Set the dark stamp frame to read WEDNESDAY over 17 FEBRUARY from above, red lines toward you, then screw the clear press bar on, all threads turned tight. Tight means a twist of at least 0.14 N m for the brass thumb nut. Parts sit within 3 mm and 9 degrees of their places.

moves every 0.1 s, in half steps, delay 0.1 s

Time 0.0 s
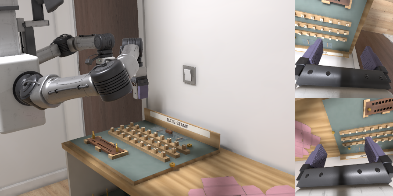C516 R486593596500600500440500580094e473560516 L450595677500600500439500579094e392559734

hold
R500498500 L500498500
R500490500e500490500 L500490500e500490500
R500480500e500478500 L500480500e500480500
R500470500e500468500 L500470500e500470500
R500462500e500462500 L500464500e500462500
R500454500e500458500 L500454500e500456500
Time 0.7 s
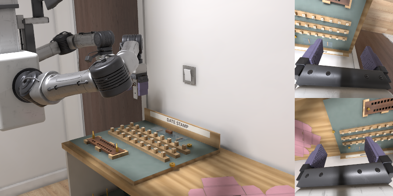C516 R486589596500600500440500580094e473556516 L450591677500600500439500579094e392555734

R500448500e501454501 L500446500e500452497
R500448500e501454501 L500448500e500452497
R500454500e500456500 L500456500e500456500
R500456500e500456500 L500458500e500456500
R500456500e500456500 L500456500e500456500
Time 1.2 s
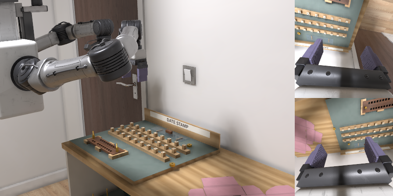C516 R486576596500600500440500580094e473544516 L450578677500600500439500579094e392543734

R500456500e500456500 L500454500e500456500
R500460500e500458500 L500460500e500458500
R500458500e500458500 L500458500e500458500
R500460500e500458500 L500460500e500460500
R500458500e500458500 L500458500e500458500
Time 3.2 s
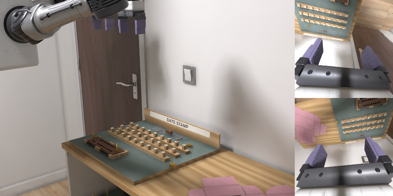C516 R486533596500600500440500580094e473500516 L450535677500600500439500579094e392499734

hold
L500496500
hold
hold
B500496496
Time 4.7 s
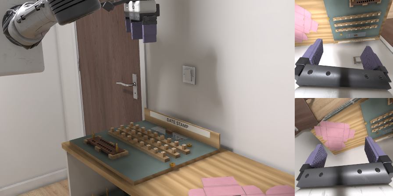C516 R498533521500600500469500595094e460500450 L491535610500600500469500595094e455499682

B520449436
B520457444
B518466454
B514476467
B509486480
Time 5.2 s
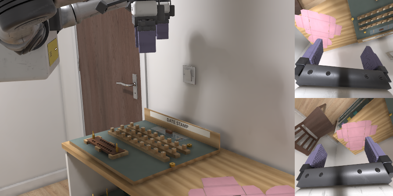C516 R499533474500600500491500600094e445500414 L512535562500600500491500600094e493499641

hold
hold
hold
hold
hold
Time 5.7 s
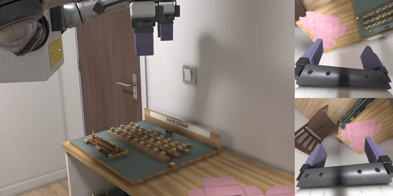C516 R498533468500600500495500600094e443500409 L514535555500600500494500600094e498499635

hold
hold
L501504501
L506510506497504500500
L510518513494508503500
L514526520491510503500e501540527
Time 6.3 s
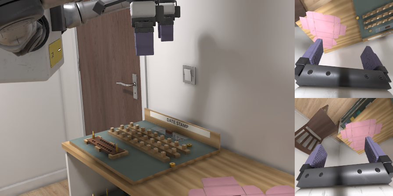C516 R498533468500600500495500600094e443500409 L515536556500600499496501600094e498500635

L518536527490512501500e500554534
L521548533490514501500e497564540
L522558540487516501500e491568548
L524568547486518500500e485576554
L521578555486520500500e475586561
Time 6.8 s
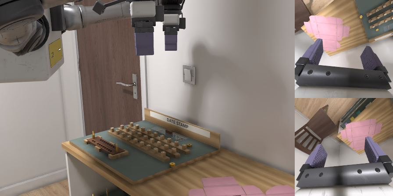C516 R498533468500600500495500600094e443500409 L520547563497599490508510599094e497514645

L518586564487522498500e468586562
L515592569489522497500e460588562
L508600579490520496500e449592565
L499606585493520493500e437588567
L491610590497522491500e430582563
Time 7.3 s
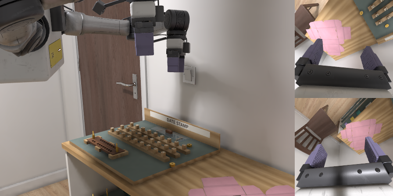C516 R498533468500600500495500600094e443500409 L524571581496598479527521594094e488538662

L481608595500524492500e422572563
L472606597503524492500e415564562
L464602600506524492500e412554559
L455596600507524493500e410542554
L451586599510524493500e412530550
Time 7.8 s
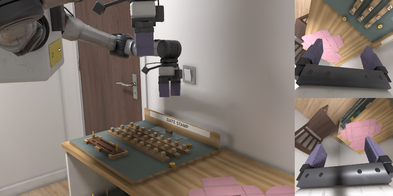C516 R498533468500600500495500600094e443500409 L519600607499598480548518586094e466557678

L448578596511526494500e416520543
L446568590513526496500e423510539
L444558583514524497500e430502535
L449548573514522497500e438502528
L454538565513520499500e447496524
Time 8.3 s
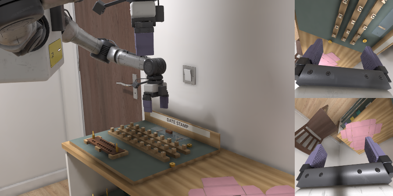C516 R498533468500600500495500600094e443500409 L504620632500600490568507573094e444561690

L460530553511518500500e457492519
L467522544508516500500e466494514
L474514531507512501500e474494511
L484508518504506501500e486496506
L494504508
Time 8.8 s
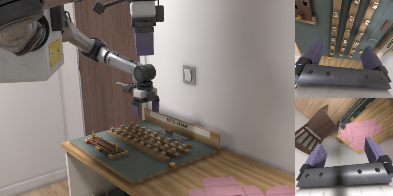C516 R498533468500600500495500600094e443500409 L494627645499600500579501562094e433560695

hold
L500500500
hold
hold
L493500510
L481500527500502500500
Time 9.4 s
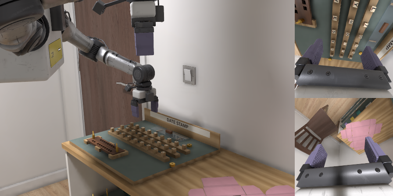C516 R498533468500600500495500600094e443500409 L494628646499600500579500561094e432559695

L463498551
L449496570
L440498584500502500500
L437498587
L440496584
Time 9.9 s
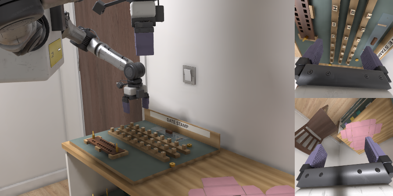C516 R498533468500600500495500600094e443500409 L482627663500600500580500560094e422548702

L444496577499502499500
L454498565
L464500549
L479500530
L490500513
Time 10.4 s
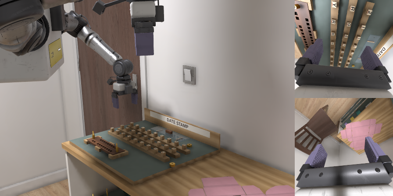C516 R498533468500600500495500600094e443500409 L469627681500600500581500559094e411530707

L497500503
hold
hold
L511514492500500500460
L523530480500500500460
L537548466500500500460
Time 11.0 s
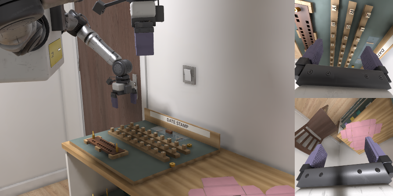C516 R498533468500600500495500600094e443500409 L469628681500600500581500559094e411530707

L546562461
L550572457
L548576458
L536578468
L520576480501500499460
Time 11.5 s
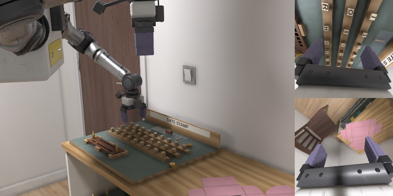C516 R498533468500600500495500600094e443500409 L481644671500600499581500559089e420552701

L507564493501500501460
L501546499500500500460
L501526501501500499462
L499512501
hold
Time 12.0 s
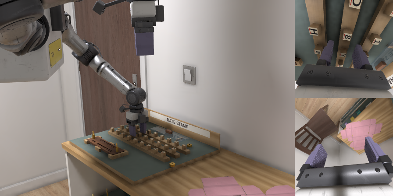C516 R498533468500600500495500600094e443500409 L483659668500600500581500559044e424564695

hold
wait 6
L500500500500500500476
hold
hold
hold
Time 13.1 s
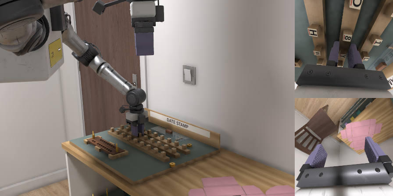C516 R498533468500600500495500600094e443500409 L483660668500600501581500559024e424564695

hold
hold
hold
hold
L500488500
L500468500
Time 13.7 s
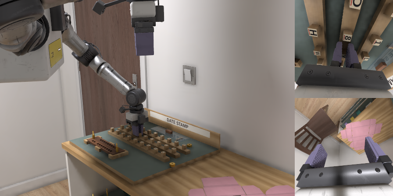C516 R498533468500600500495500600094e443500409 L483660668500600501581500559013e424564695

L494452494
L485444481
L469454460
L454476436
L443494419499500501500
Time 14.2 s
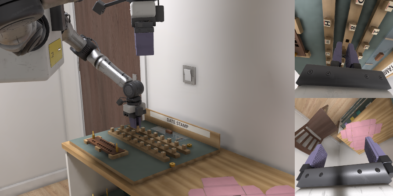C516 R498533468500600500495500600094e443500409 L480648664500600501581499559013e421557699

L438500415e493514496
L438500415e496520493
L440502416
L440504416
L444508420
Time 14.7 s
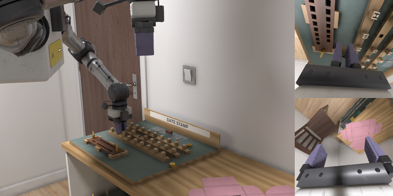C516 R498533468500600500495500600094e443500409 L464647642500600500581500559013e419562697

L454516436
L468528459
L483528480
L492520491
hold
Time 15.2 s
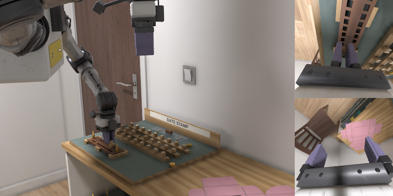C516 R498533468500600500495500600094e443500409 L454652627500600500581500559013e417572692

L500502500
hold
hold
L503506500
L503510500
L501512499
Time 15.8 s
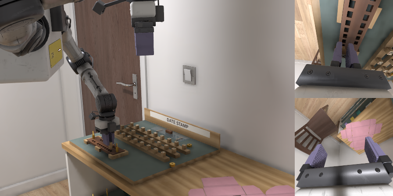C516 R498533468500600500495500600094e443500409 L453654627500600500581500559013e417573691

L500510500
L500512500
L500514500
L500514500
L500514500
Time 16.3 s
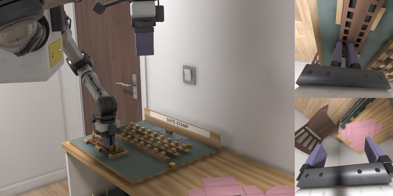C516 R498533468500600500495500600094e443500409 L454657627500600500581500559013e417574690

hold
hold
hold
L500502500500498500511
hold
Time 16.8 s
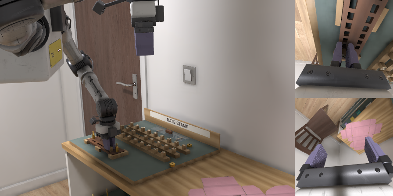C516 R498533468500600500495500600094e443500409 L454659627500600500580500559013e417575689

hold
hold
hold
hold
L499488501
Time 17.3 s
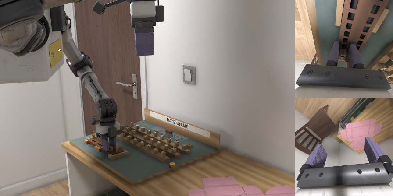C516 R498533468500600500495500600094e443500409 L454659627500600500580500560024e417575689

L500466503
L501452521
L504452550
L505466579
L506484600
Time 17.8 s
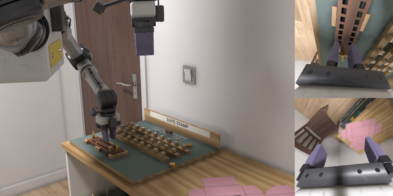C516 R498533468500600500495500600094e443500409 L454650634500600500580500560024e416568694

L508496610
L506500612
L508500610
L506500612
L506510603
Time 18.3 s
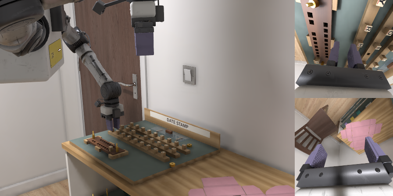C516 R498533468500600500495500600094e443500409 L456649663500600500580500560024e412548703

L506530586
L505544557
L501548527
L499538507
L499522499
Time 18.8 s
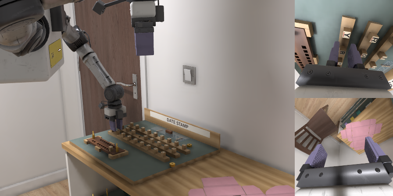C516 R498533468500600500495500600094e443500409 L457658680500600500580500560024e412547704

L500508500
hold
hold
hold
L500500500500500500476
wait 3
